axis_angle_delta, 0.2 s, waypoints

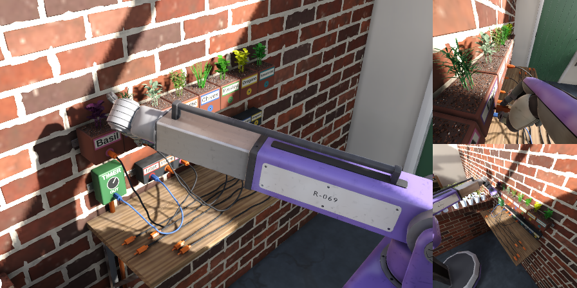R 794 98 264, 57 -3 -82, -17 -98 -8, 0, tips 13 40 122, 19 62 122, 7 32 70, -8 28 65, -17 31 57. Base. Camera -41 696 878, 58 -62 -53, -73 -68 0

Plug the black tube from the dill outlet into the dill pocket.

position: 0.1 0.0 0.0; rotation: -0.14 -0.99 -0.04 11.0; thumb: 0.8 1.9 -0.8; index: 0.1 -2.1 -0.7; middle: 0.0 0.0 0.0; ring: 0.0 0.0 -0.1; little: 0.1 0.0 0.1
